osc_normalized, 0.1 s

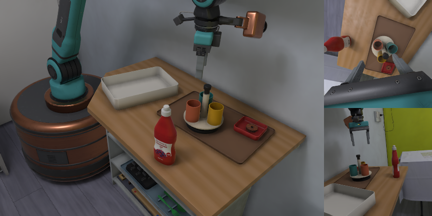R 863 132 913, 0 0 -100, -57 82 0, 80. Camera 1363 -460 1287, -62 54 -57, 65 76 2

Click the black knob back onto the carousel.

done
